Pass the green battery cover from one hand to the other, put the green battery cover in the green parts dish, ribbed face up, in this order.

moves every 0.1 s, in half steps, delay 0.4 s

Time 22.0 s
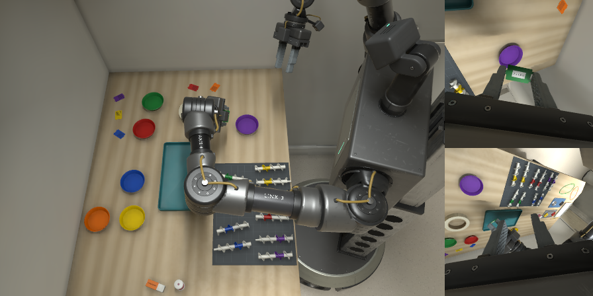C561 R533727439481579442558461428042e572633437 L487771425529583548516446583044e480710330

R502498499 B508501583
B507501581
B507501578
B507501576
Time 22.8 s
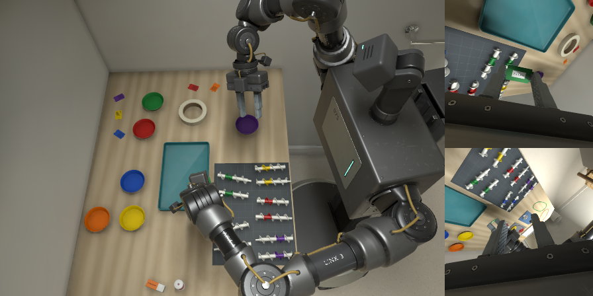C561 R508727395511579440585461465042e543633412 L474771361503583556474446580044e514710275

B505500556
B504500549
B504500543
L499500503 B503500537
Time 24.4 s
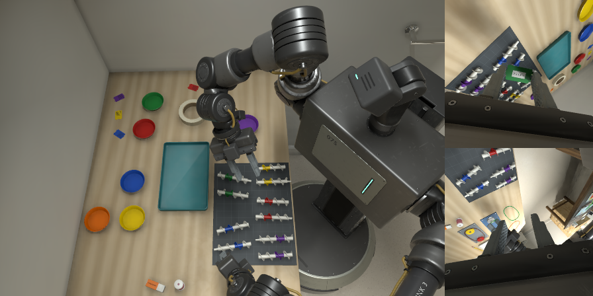C561 R506727351536579451592461505042e530633381 L491771305478583551441447561044e564710244

R476512536481500497500 L491480558518500508500
R463516552472500496500 L487472583524500512500
R458518561467502494500 L484468597529500514500
R455518564465502495500e376522608 L484462602534500514500
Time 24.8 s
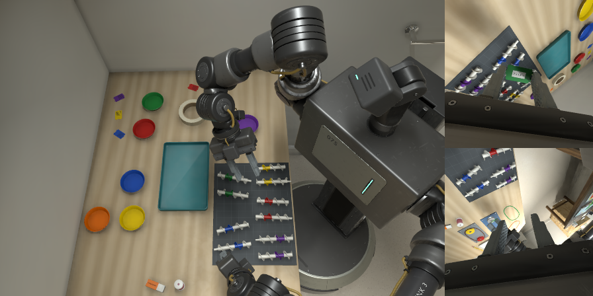C561 R506727351536579450592461506042e529632382 L491771306477582553442445560044e564710244

R455520564465500495500e380534619 L484460604534500514500
R457518563465500495500 L485460601535500516500
R455518564465500495500 L486462603535500516500
R455518564466502497500 L485462599534500514500
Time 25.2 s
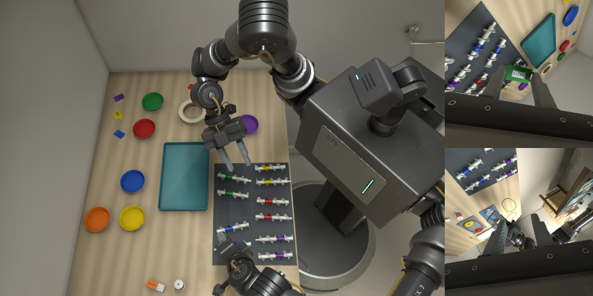C561 R499730361538567436591460513042e510633395 L488766321472571565446432550044e563717245

R456518566466502497500 L487460600534500514500
R456518568465500495500e447586643 L487460600535498516500
R456520566464500496500e464596655 L487460600535498516500
R458520561464502496500e475604638 L487460599532500515500
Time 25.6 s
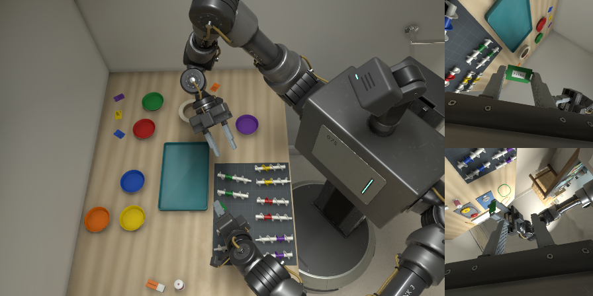C561 R490734374540547421589461523042e486643420 L485758343465550579454417532044e559729249

R469522534465502495500e481604612 L487462594532500515500
R483520501470500495500e488596585 L489464583529498514500
R498510479477500497500e491570551 L494474559523498510500
R507500475486500497500 L497482536516500507500
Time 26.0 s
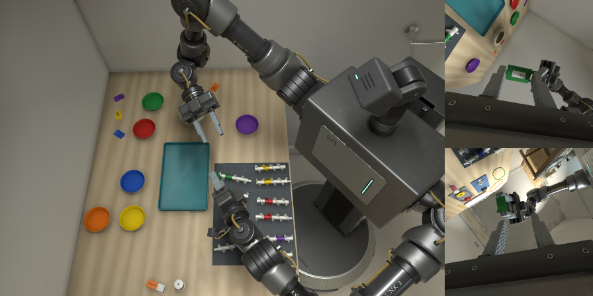C561 R480738388541524412588465531042e474660449 L482749364461525588463407510044e553743259

R508498484 L501492517
hold
R502500499
L500500500
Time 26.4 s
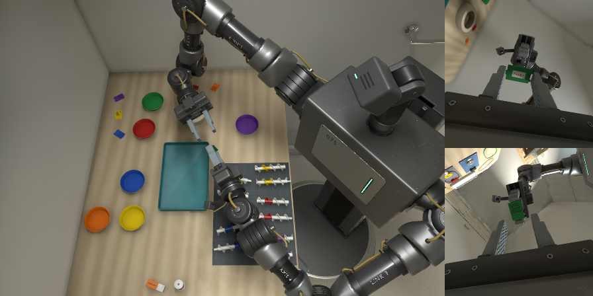C561 R476742391541503409587470539042e471680467 L479742381459504591472404491044e549754272

hold
R502498495
R506498489
R508500482
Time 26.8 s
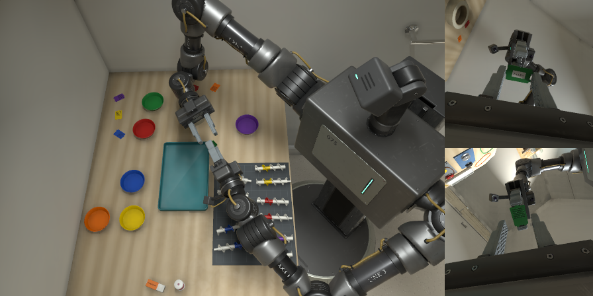C561 R477741389541500409587471539042e470682467 L479741384459500591473404488044e548756274

R510500477
R510500477
R509498481
R506500489
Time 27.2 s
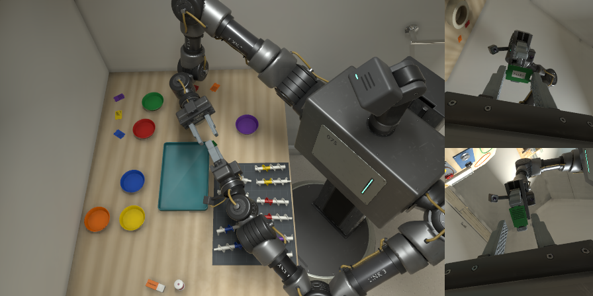C561 R478741388541500409587471539042e470681467 L479741384459500591473404488044e548756274

hold
hold
R500498500500500500460
R502498499500500500460
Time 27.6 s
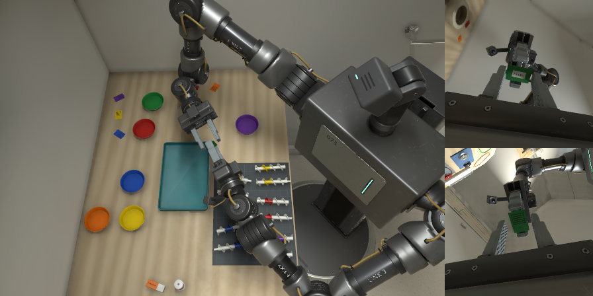C561 R479741383541500409587471539042e469681464 L479741383459500591473404488044e548756274

R502500499500500500460
R500500500500500500460
R500500500
hold
hold
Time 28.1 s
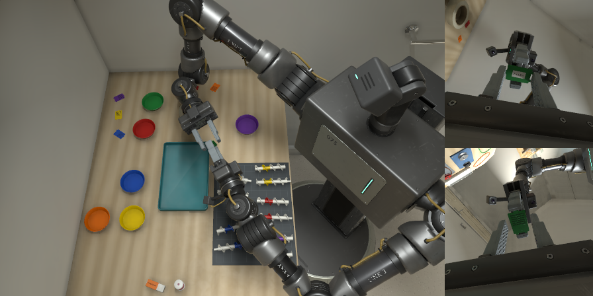C561 R480741383541500409587470539032e468681464 L479741384459500591473404488044e548756274

hold
L502498499500500500514
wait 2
L500500500
R497500508 L502500495
R491500521501500502500 L504500490
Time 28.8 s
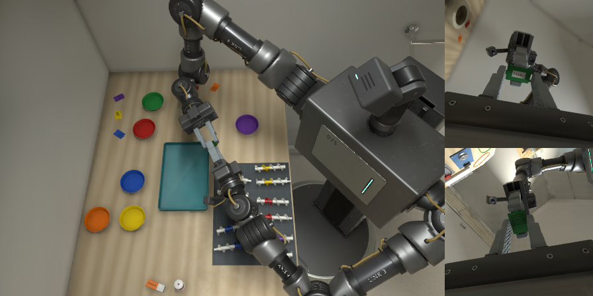C561 R480741383541500409587470539027e468681464 L479741383459500591473404488044e548756274

R482504540509500505500 L510500477500500500540
R467512561521500509500 L519500462500500500540e522498463
R455520575529500514500 L525500446500500500538e531498450
R450530577533498517500 L530500436e540500445
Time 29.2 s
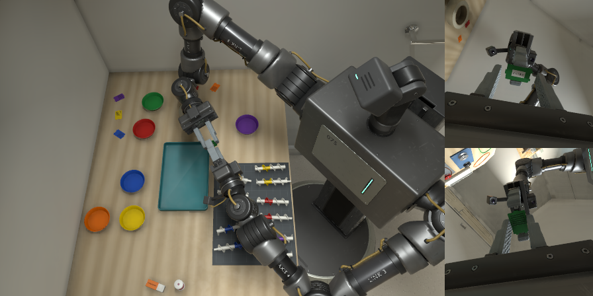C561 R479741384541500409587470539027e469681464 L480741383459500591473404488058e548756274

R444536579535498516500 L531500429e545500442
R440540579535498516500 L531500429e550500443
R440540579535500518500 L531500433e548498448
R440540579535500518500 L528500441
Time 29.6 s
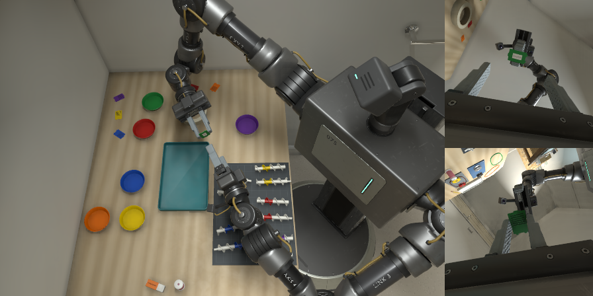C561 R473744395540514410589471535027e472675465 L483741376459500591473404488100e552756267

R440540579535498518500 L520500455
R437542582535498518500 L513500469
R437542582535500516500 L507500484
R437540584537500515500
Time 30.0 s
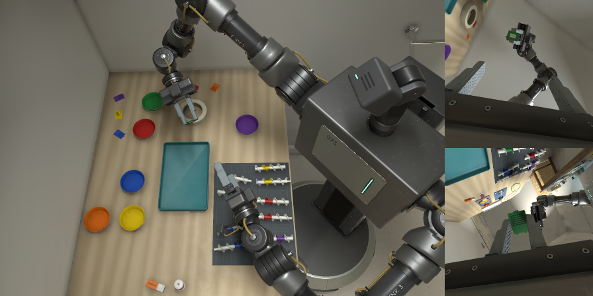C561 R461751412538541417592474529027e474670463 L489741361459500591473404488110e562756255

R437540582537500517500
R437538582535498518500
R437538582535498518500
R437538584535500518500
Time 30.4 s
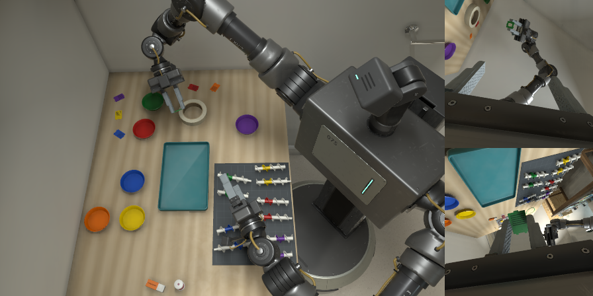C561 R448760429532564430595479524027e472670459 L493741354459500591473404488110e568755250

R437542584538500519500 L500500500
R437546582538498519500
R440552579537498517500
R444562573535500518500
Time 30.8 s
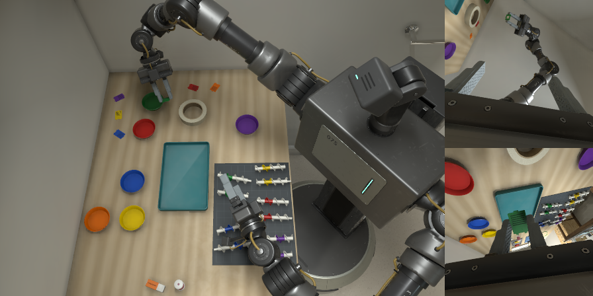C561 R435767446524582449597484521027e468673455 L493741354459500591473404488110e568755250

R453572565535500518500
R464580549535498518500
R476574531530498516500
R489556515522500511500
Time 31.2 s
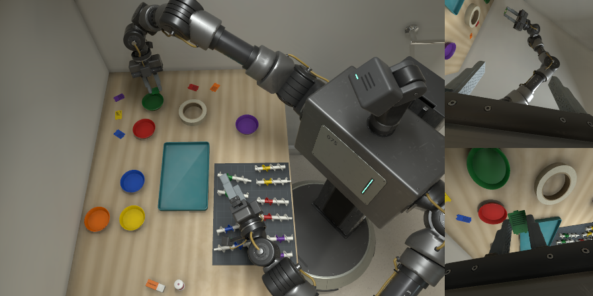C561 R422777463514595472598491518027e462680449 L493741354459500591473404488110e568755250

R497532508514500507500
R502514504
hold
hold
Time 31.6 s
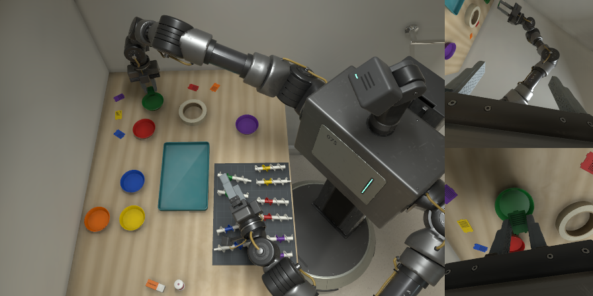C561 R414792473503600494598498518027e455690440 L493741354459500591473404488110e568755250

hold
hold
hold
R497512493
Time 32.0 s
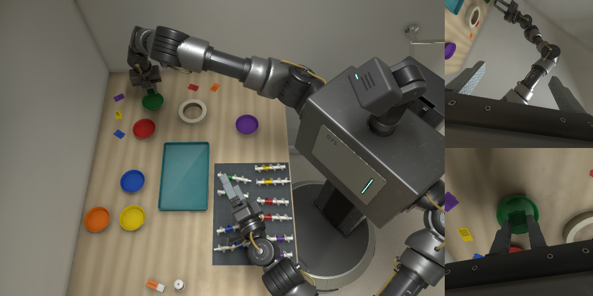C561 R414796474500600500598500518027e453692436 L493741354459500591473404488110e568755250

R495526487
R495542489
R497550493
R499546498
R500534500
R502522499
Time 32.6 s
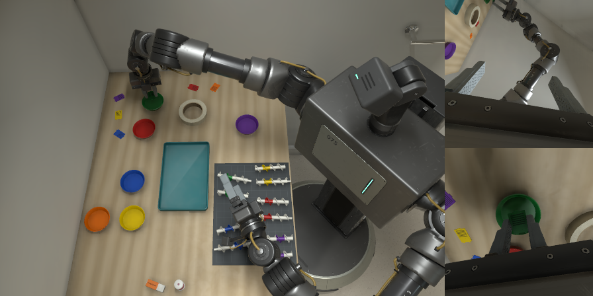C561 R413800473500600500598500518027e453694435 L493741354459500591473404488110e568755250

R500514500
R500508500
hold
L500500500
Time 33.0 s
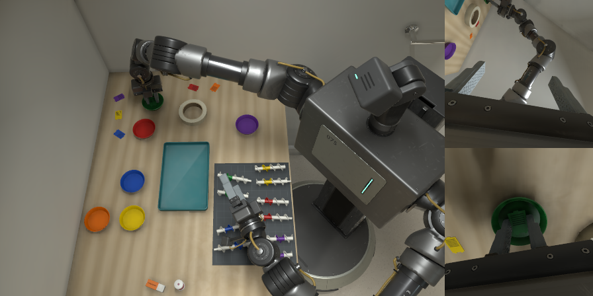C561 R413809472500600500598500518027e451701436 L493741354459500591473404488110e568755250

hold
hold
R500502500500500500510
hold
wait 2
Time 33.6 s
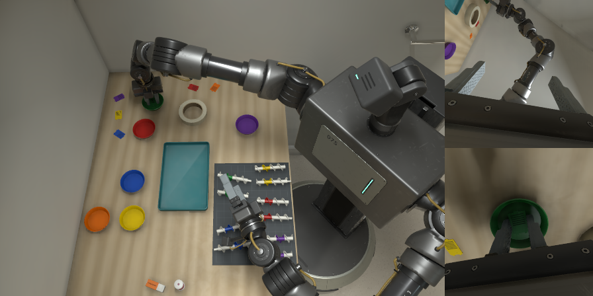C561 R413810472500600500598500518027e451703436 L493741354459500591473404488110e568755250

R502496499
R502486499
R499468498
R499450498
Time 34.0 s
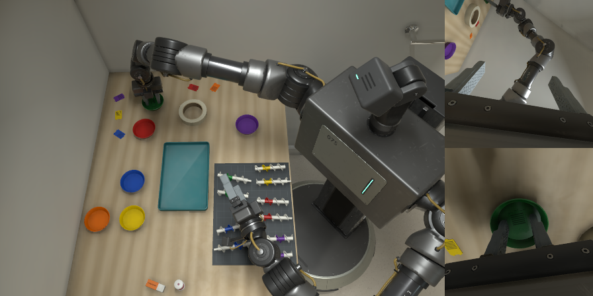C561 R413810472500600500598500518037e451703436 L493741354459500591473404488110e568755250

R506432498500500500540
R516418496500500500540
R524410490500500500540
R533412484500500500540
